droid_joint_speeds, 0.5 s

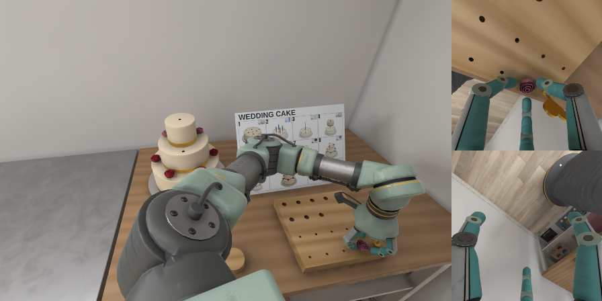R joints -17 130 29 111 -83 99 94, 385 -352 358, 0 0 -100, 0 100 0, 142, tips 0 -82 147, 71 41 147, -71 41 147. L joints 62 46 -65 105 -150 113 66, 510 249 62, 13 -2 -99, 64 76 7, 38, tips 0 27 146, 24 -14 146, -23 -13 146. Torso joints 363. Base. Head 70 37. Camera 55 81 612, 27 75 -60, 94 -34 0

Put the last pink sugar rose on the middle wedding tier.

[0.00, 0.00, 0.00, 0.00, 0.00, 0.00, 0.00, 0.00, 0.000, 0.000, 0.000, 0.000, 0.000, 0.000, 0.000, 0.000, 0.000, -0.02, 0.00, 0.00, -0.01, -0.01, -0.02, 0.01, 0.85, 0.000, -0.013, 0.000, -0.012, 0.006, 0.000, 0.012, 0.006, 0.000, 0.000, 0.000, 0.000, 0.000, 0.00, 0.00]
